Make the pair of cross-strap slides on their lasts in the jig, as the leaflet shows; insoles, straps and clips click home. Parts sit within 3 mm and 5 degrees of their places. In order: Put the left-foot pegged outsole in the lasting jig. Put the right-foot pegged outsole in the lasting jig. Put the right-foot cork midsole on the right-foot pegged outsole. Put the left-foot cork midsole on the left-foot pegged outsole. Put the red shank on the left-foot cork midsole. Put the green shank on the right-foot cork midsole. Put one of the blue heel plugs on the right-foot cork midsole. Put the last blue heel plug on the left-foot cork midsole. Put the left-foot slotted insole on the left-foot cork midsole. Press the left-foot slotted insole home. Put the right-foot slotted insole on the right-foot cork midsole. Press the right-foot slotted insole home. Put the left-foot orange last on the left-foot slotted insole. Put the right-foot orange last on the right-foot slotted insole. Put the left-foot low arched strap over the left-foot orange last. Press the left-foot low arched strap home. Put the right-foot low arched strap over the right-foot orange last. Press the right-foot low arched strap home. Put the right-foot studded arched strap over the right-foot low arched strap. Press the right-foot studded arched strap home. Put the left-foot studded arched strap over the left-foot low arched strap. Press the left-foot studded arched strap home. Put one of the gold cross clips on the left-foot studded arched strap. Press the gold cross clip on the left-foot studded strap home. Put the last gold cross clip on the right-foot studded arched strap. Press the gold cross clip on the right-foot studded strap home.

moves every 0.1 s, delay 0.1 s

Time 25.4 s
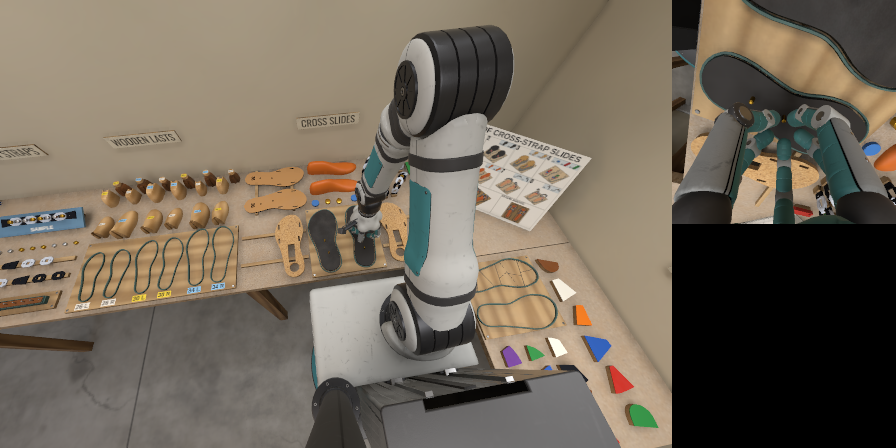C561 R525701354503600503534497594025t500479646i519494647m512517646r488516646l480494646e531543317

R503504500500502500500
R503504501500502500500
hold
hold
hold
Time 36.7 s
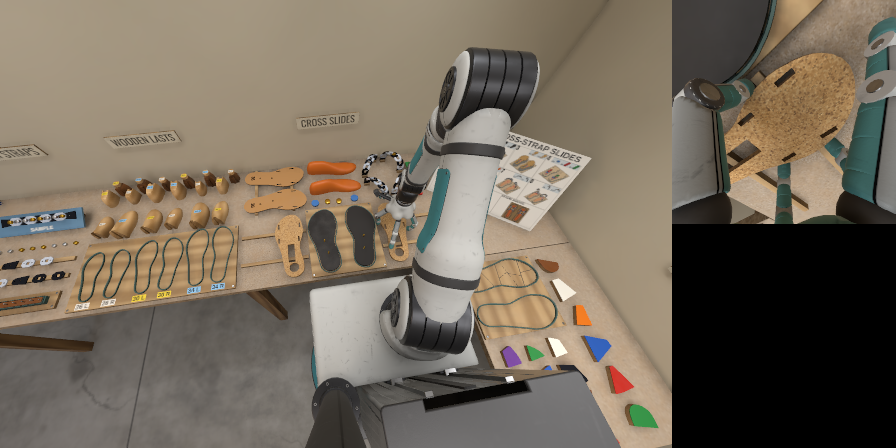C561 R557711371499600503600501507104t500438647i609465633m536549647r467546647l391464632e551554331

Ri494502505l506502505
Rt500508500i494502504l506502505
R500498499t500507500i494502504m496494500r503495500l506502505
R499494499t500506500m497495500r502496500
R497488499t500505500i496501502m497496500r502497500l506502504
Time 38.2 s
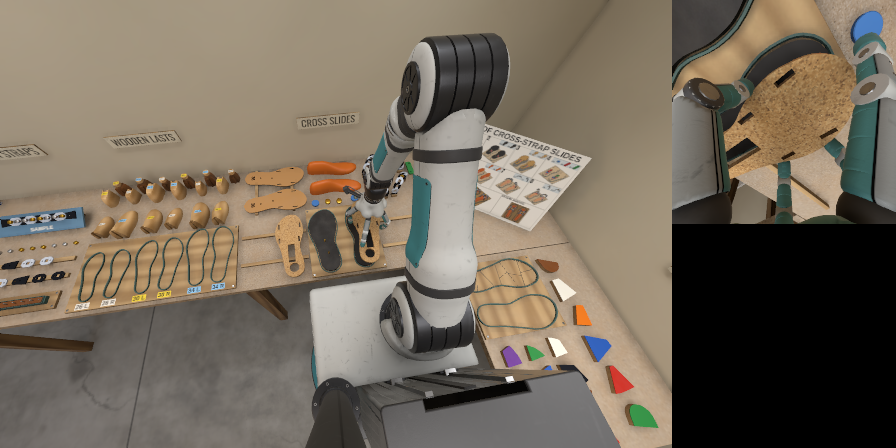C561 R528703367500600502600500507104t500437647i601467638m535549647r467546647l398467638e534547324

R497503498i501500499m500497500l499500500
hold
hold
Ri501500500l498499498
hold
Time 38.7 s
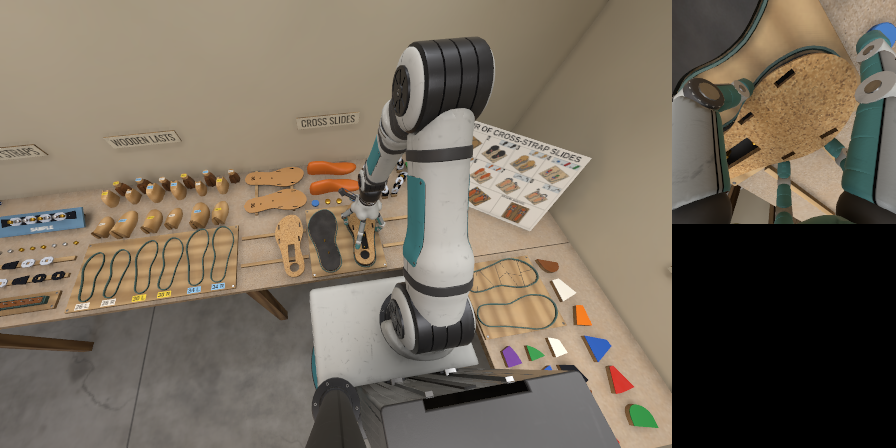C561 R525705367499600502600501506104t500437647i602467637m535549647r467546647l396467637e532549325

hold
R501499500498499499500l501500500
R501499500497499498500
R501501501497499498500
R501503501498500499500
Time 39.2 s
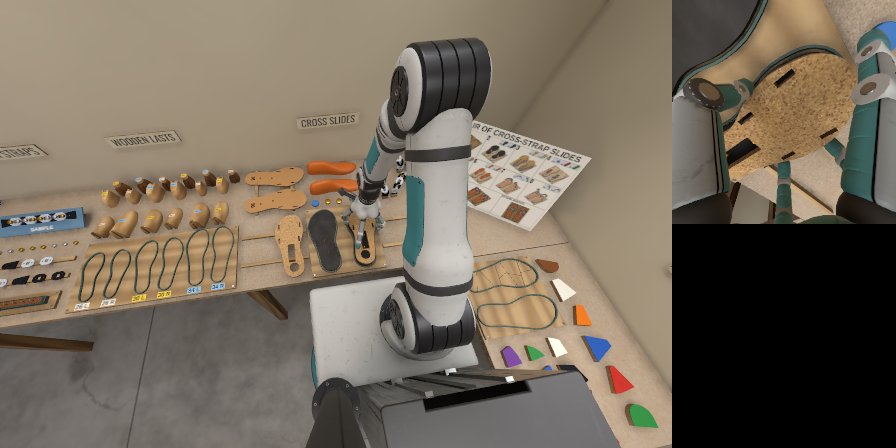C561 R525705367501600499600499507104t500437647i603467637m535549647r467546647l397466637e532549325

R501505499
R501507499
R501506499
R501504499
R501502499
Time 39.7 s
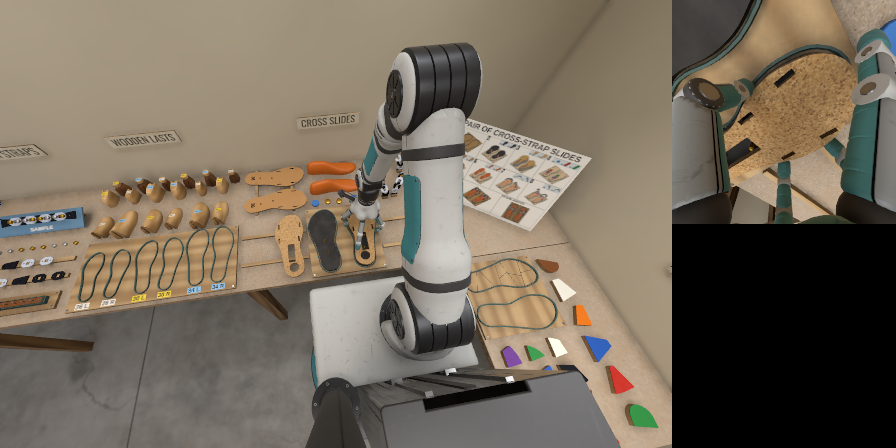C561 R526708367502600498600499507104t500437647i603467637m535549647r467546647l397466637e531552328

hold
hold
R501500500t500503500
R501500500499500500500t500501500m500499500r500499500
Rt500499500m500501500r500501500
Rm501501500r499501500
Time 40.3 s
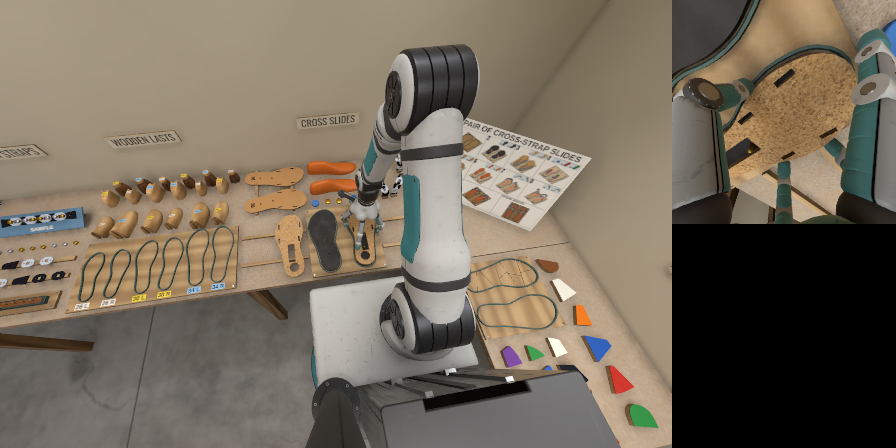C561 R526709367502600497600499507105t500437647i603467637m536549647r467546647l397466637e531553329

Rt500499500m501501500r499501500
Rt500499500m501501500r499501500
R500494499t500497500m502503500r498503500
R499487498t500494500i503499498m504505500r495507500l497499498
R494478497t500491500i506498495m506507500r492511500l494498495
R486473497t500490500i507498494m507508500r492511500l493498495
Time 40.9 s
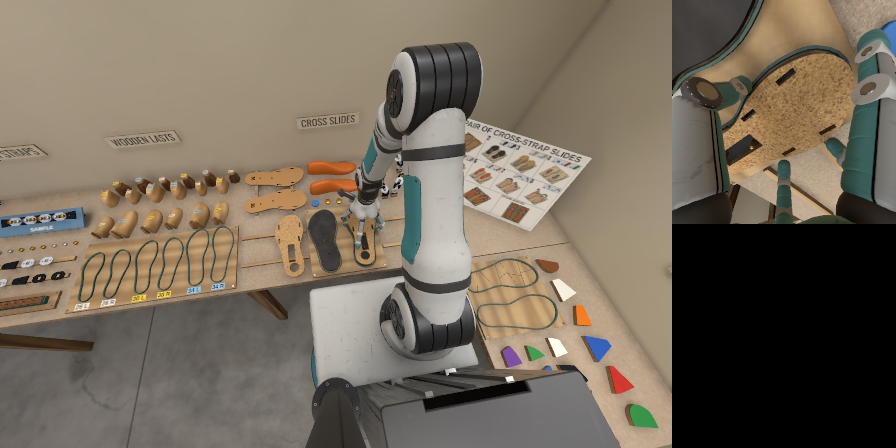C561 R525706367502600497600499507113t500433647i604466637m538553647r464550647l396466636e531551327

R475478495501500501500t500494500i506498495m505506500l494498495
R465488492501501501500t500498500i504498496l496499497
R456495491501501500500i503499498
R450498491l498500499
R447499489501501501500i502499498
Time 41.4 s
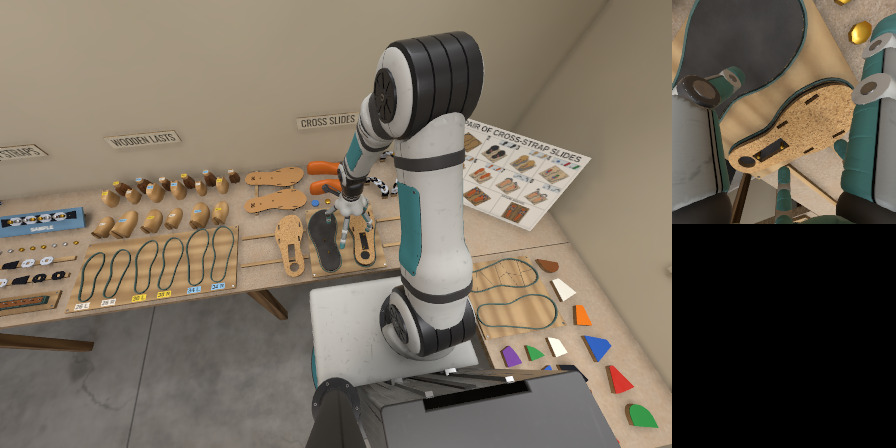C561 R509698364501600499600499506134t500425647i611464631m544560647r456560647l388463630e524545319

R447499489502501502500
R447499489502501502500l499499499
R447500489501501501500
R448502490501501501500
R450505490501501501500l499500499
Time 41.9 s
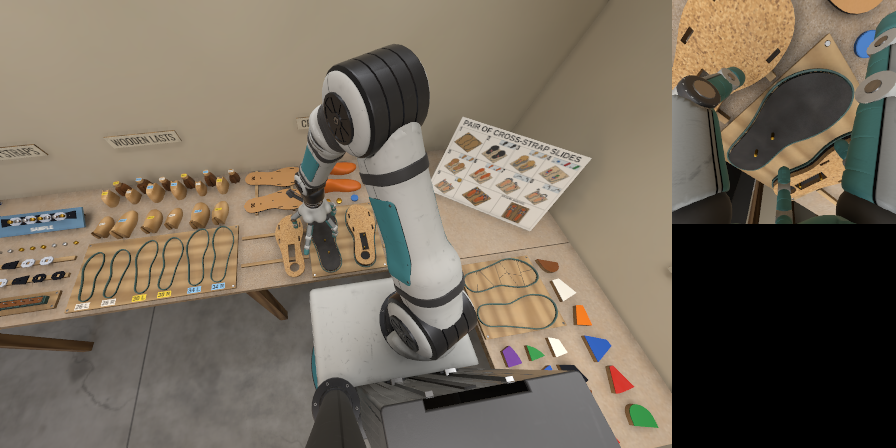C561 R479698359501600501600499505134t500425647i613463629m544561647r456560647l388463630e509548315

R457512491501501501500
R466518493
R478516495501500501500
R488511497
R495505498
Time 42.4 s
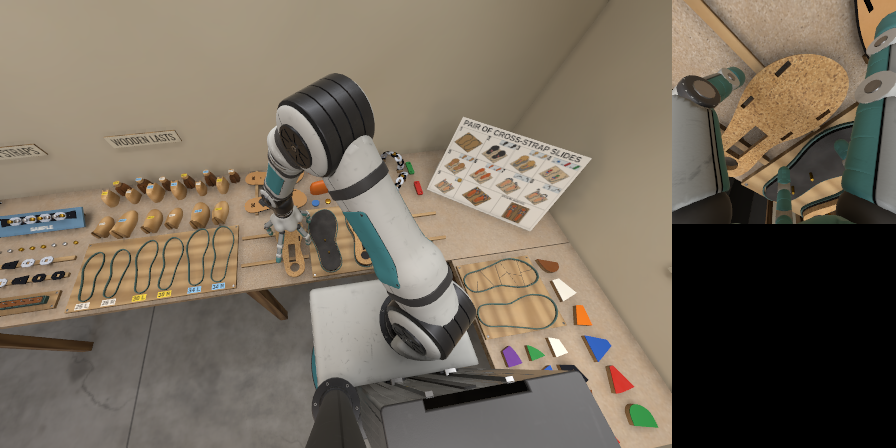C561 R458705355501600503600499503134t500425647i613463629m544561647r456560647l387463629e496555314

R499500499500500501500
hold
hold
hold
hold
R502499500
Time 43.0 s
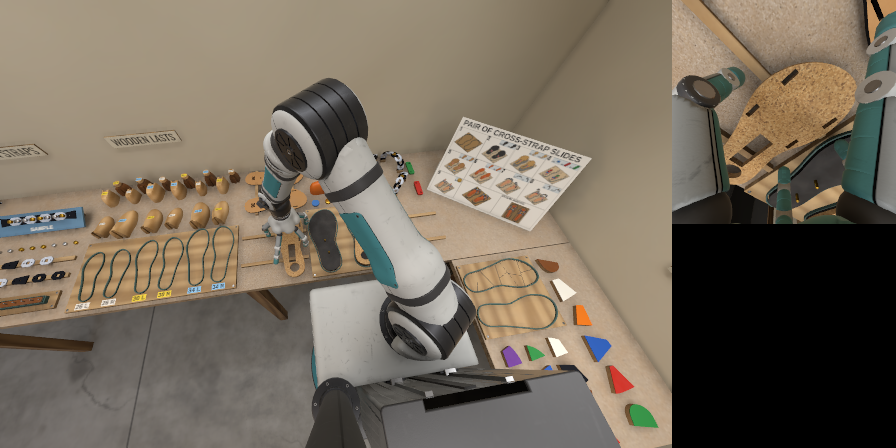C561 R456706355500600503600500503134t500425647i613463629m544561647r456560647l387463629e495557315

hold
R502499499
hold
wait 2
R501501500t500504500m498498500r501498500
R501503500t500505500m497496500r502497500
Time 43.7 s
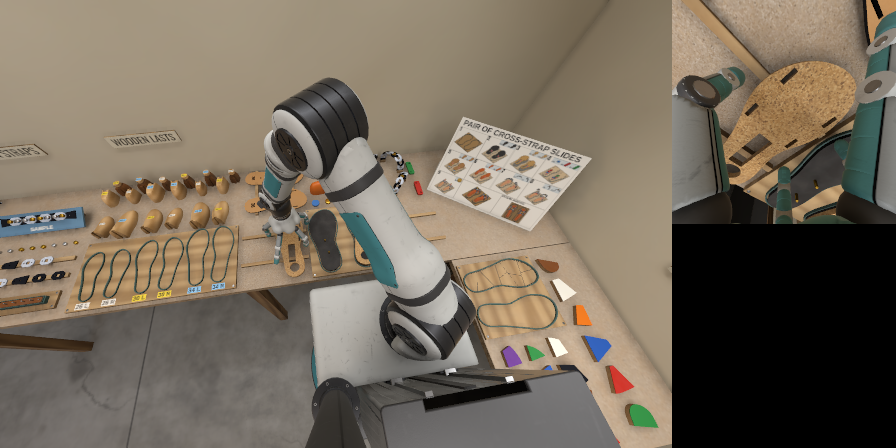C561 R457706355500600503600500503134t500425647i613463629m544561647r456560647l387463629e495557315

R501506499t500505500
R501509499m497496500r502497500
R501508499t500502500m497496500r502497500
R501506499m497496500r502497500
Rt500502500m497496500r502497500
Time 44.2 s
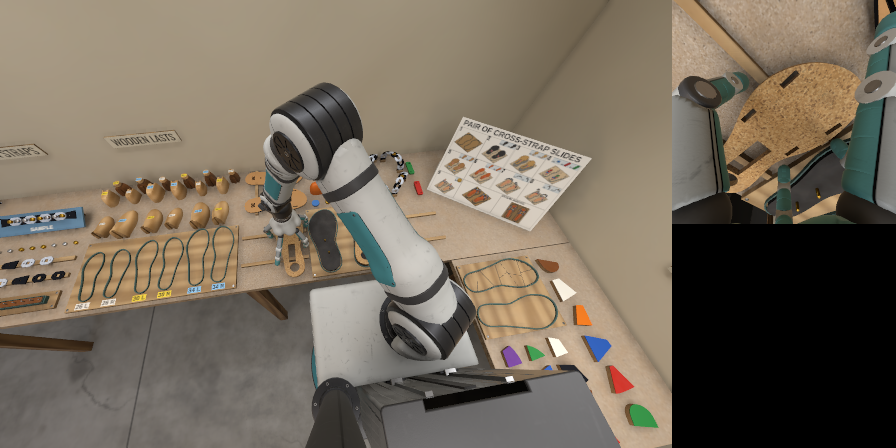C561 R457710355500600503600500503123t500430647i613463629m541556647r459557647l387463629e493559317

Rt500503500m497496500r502497500
Rt500504500m497496500r502497500
Rm497496500r502497500
Rt500503500m497496500r503497500
Rt500501500r503496500
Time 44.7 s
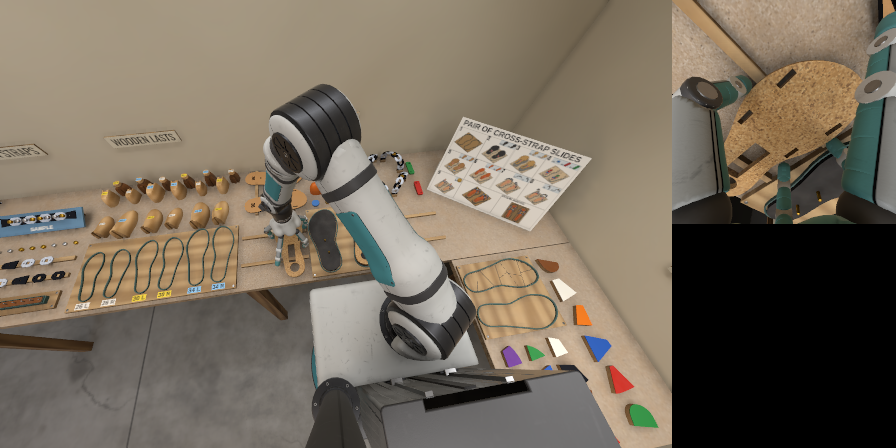C561 R457711355500600503600500503113t500434647i613463629m537551647r462552647l387463629e493560317

Rt500498500m499500500
Rr502496500
Rt500499500r503496500
Rr503496500
Rr503496500
Rr503496500
Rr503496500
Rr503496500
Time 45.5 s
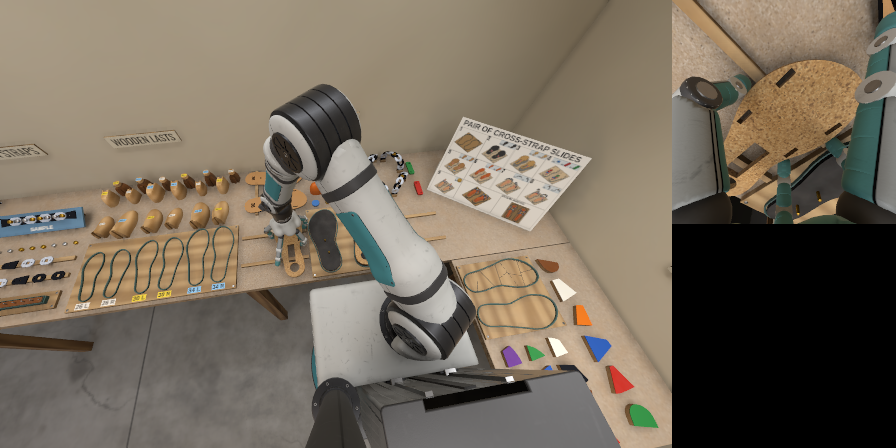C561 R457711355500600503600500503107t500433647i613463629m537550647r468544647l387463629e493560317

Rr503496500
Rt500504500m499499500r500499500
R501498499t500507500i498501502m498498500r501499499l503501503
R502493499t500506500i497501503l505501504
R503487500i496502504m497497500r502497499
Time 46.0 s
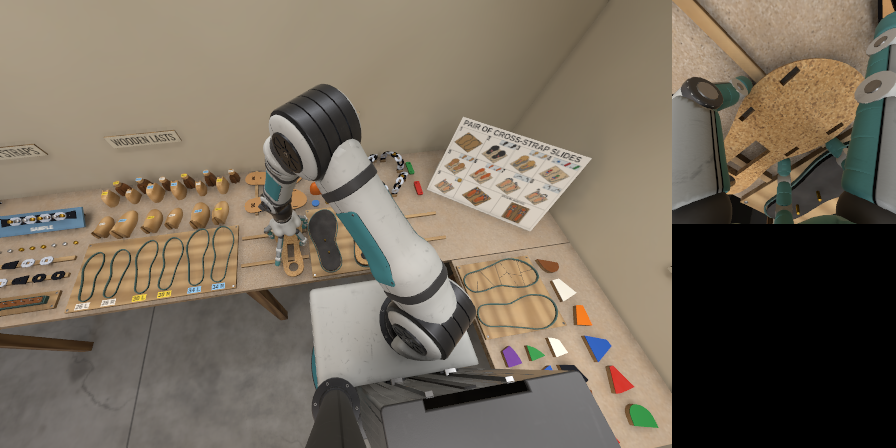C561 R457710355500600503600500503103t500435647i612463630m537551647r470542647l388464630e493560317

R509477501l503501503
R517470502i497501502m498496500l504502503
R528474504500501500500l504502503
R537484506i499500501l502501502
R544495507500501500500i496501503l502500501
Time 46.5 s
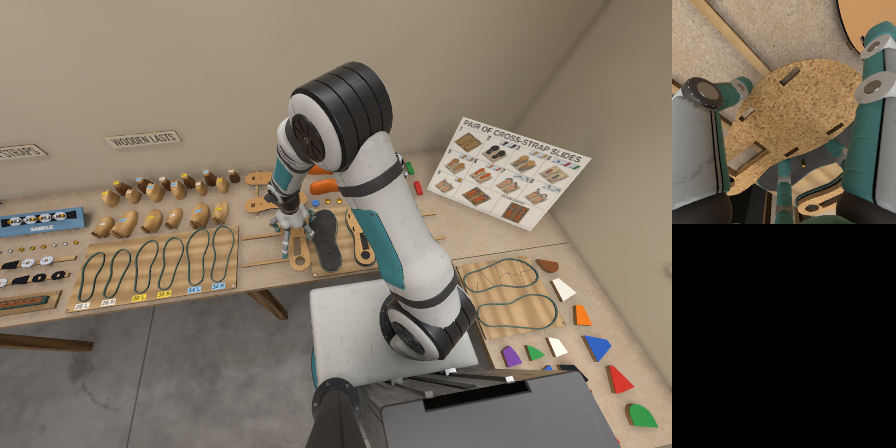C561 R466699357500600503600500503103t500435647i607465634m536551647r470542646l395466636e501551313

R548504508
R543510507i498501501l501500500
R534512505i499501501l500501500
R523510502
R514506501500501500500
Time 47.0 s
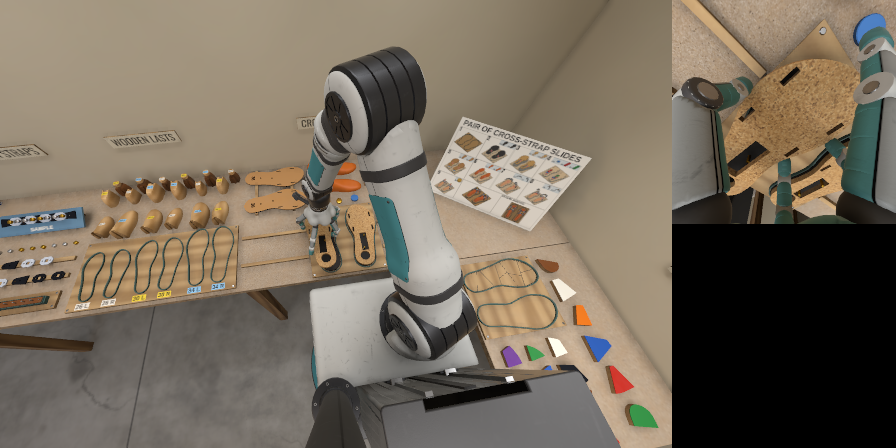C561 R487703360499600503600501502103t500435647i605466636m536550647r470542646l396466636e511549318

R508503500
hold
hold
hold
R500501499501498500500
R500503498501497500500
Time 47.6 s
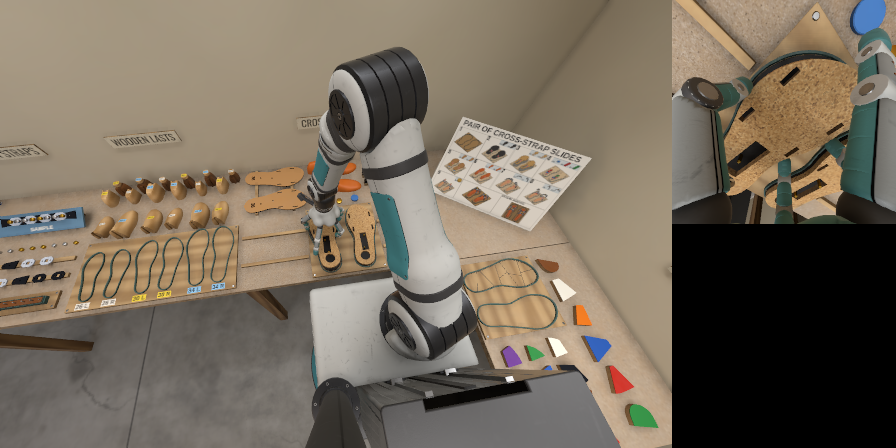C561 R490704361499600503600501501103t500435647i604467637m536550647r470542646l396467637e512550320

R500506498
R501507499500499500500
R501506499
R501505499
hold
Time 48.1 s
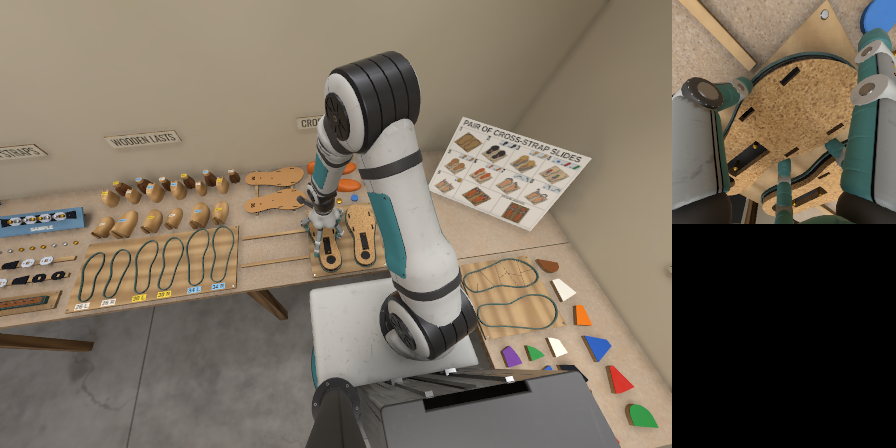C561 R489708360500600503600500504103t500435647i604467637m536550647r470542646l396467637e511552321

hold
hold
R501500499t500502500m499498500r501499500
Rt500500501m500500501r500500501
Rt500499500m500501500r500501500
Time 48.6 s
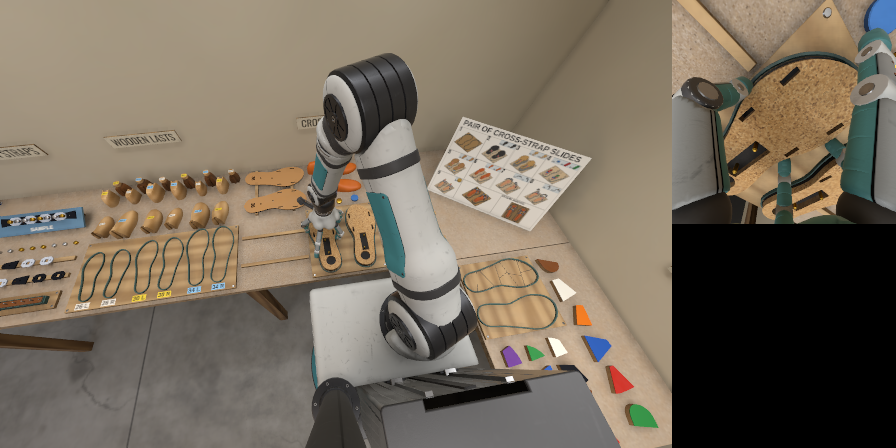C561 R489709360499600504600500504103t500435647i604467637m536551647r470542646l396467637e510553322

Rm501501500r499501500
Rt500499500
Rt500499500m501501500r499501500
R501493499t500495500i501500500m503504500r497504500l499500500
R501487499499500500500t500493500i504498496m505507500r492510500l495498496
R501484500498500500500t500492500i506498495m506507500r489514500l494497495
R501485500498500500500t500496500i507497494m504504500r491512500l494497495
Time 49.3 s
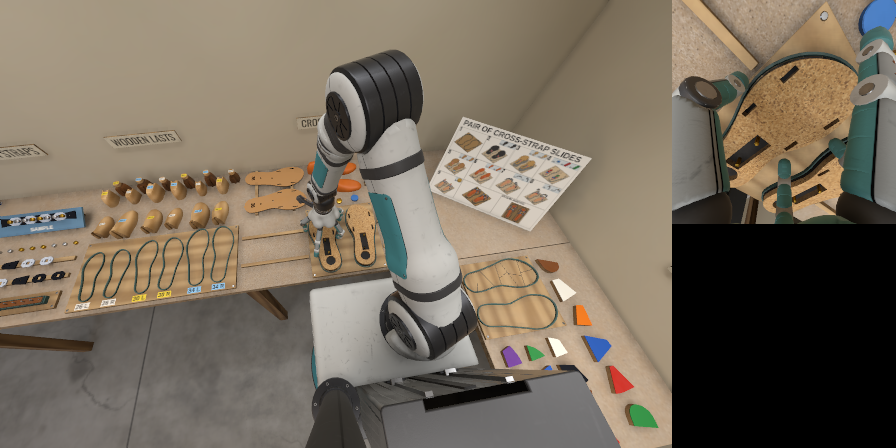C561 R489705360500600503600500504118t500428647i606466635m540556647r465549647l394466635e511551321

R501490500498500500500t500499500l495498496
R501496499t500502500i503499497l497499497
Rr499501500
Rl499500499
Ri503499497l497499497
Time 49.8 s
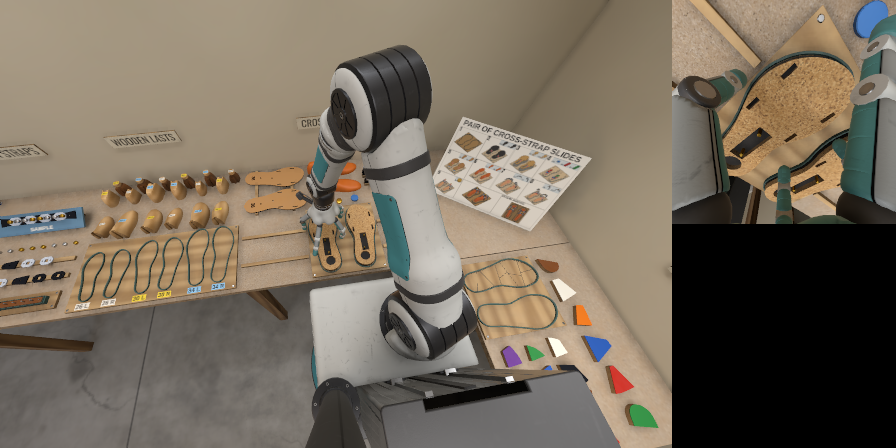C561 R489702360500600500600500504129t500427647i610464632m543559647r458558647l390464632e513549319

hold
Ri502499498
Rt500497500i498501502m501502500r498502500l501500501
Rt500492501i489504508m505507501r495507501l510503508
Rt500486500i481506512m508511500r491512500l519506513
Rt500487499i478507512m508512499r491512499l523508513
Rt500491499i485505508l517506509
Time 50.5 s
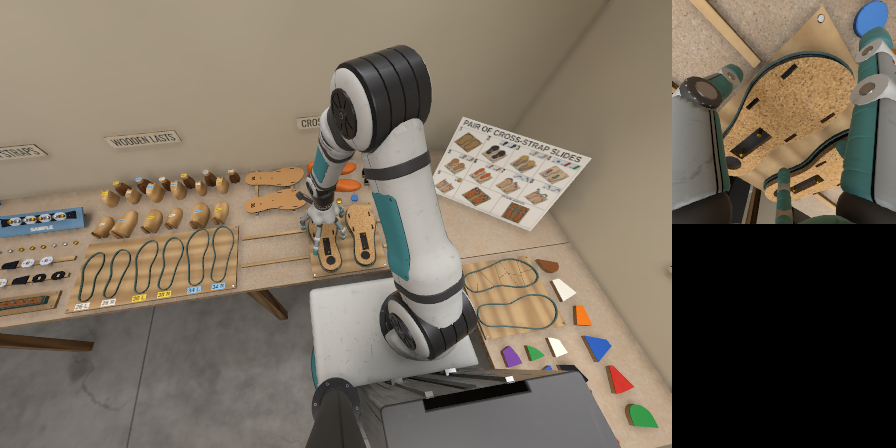C561 R489702360500600500600500504145t500419648i601467639m548565648r453565648l397467638e513549319

Rl509503504
Rm501501500
hold
R502498500t500503500i497501500m499498500r502498500l502501500
R506493503t500507500i494502500m496495500r504495500l506502500
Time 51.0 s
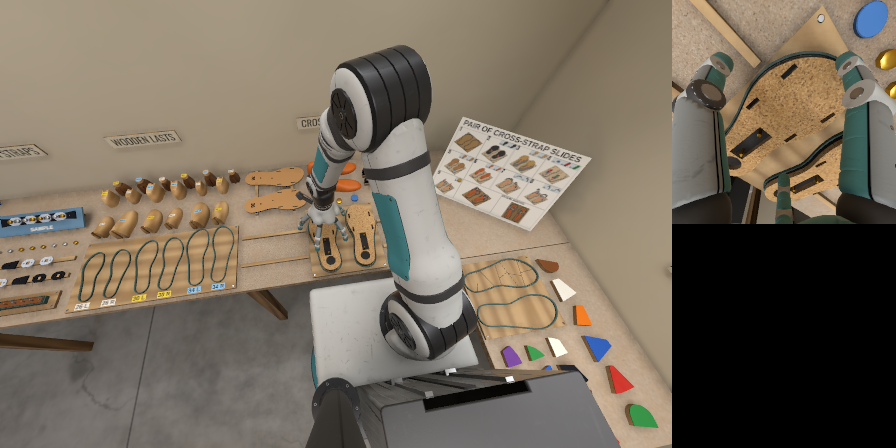C561 R489702360500600500600500504158t500410646i586472646m553573646r447573646l414472646e513549319

R511486508t500510500i492502500m495492500r505493500l508503500
R520475516t500510500i491503500m494492500r506492500l509503500
R529466523t500509500i490503500m494491500r506491500l510503500
R538465530t500506500i490503500m494491500r506491500l510503500
R545470536t500505500i490503500m493491500r507491500l511503500
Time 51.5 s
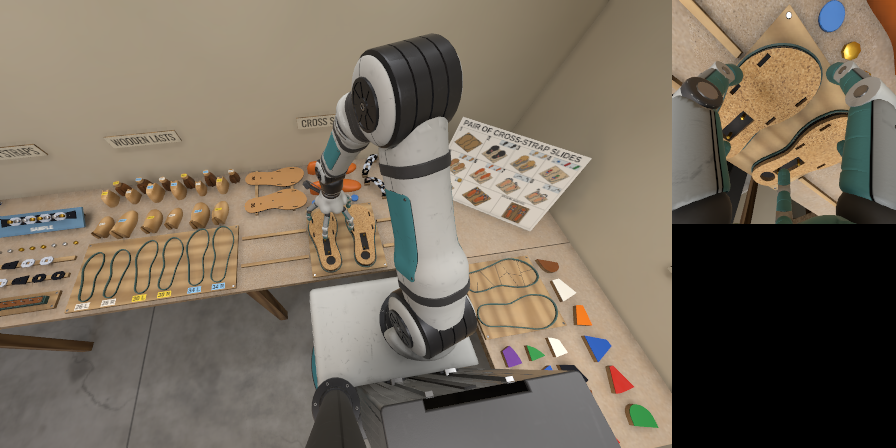C561 R498692367499600500600501504138t500423647i574476647m546563647r455563647l425476647e521544315

R547481539t500505500i489504500m493491500r507491500l511503500
R547492539t500506500i489504500m493491500r507491500l511504500
R547498538t500507500i489504500m493491500r507491500l511504500
R548499538t500508500i489503500m493491500r507490500l511504500
R548499538t500508500i489503500m493490500r507490500l511504500
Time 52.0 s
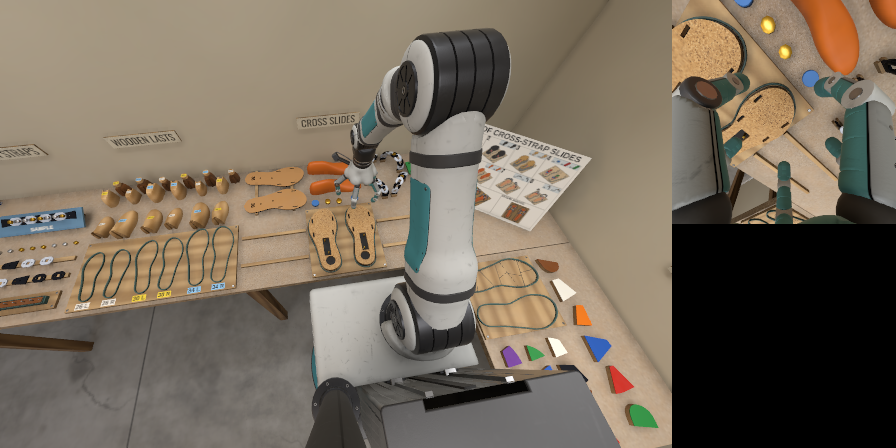C561 R522683388499600500600501504110t500432647i559481647m536549647r464549646l441481647e533545320

R547499538t500509500i489504500m493490500r507490500l511504500
R547499539t500509500i489504500m493490500r507490500l512504500
R547500539t500509500i489504500m493490500r507490500l512503500
R547500539t500510500i489503500m496495500r504495500l511503500
R547500538t500510500i495502500m497496500r503496500l505501500
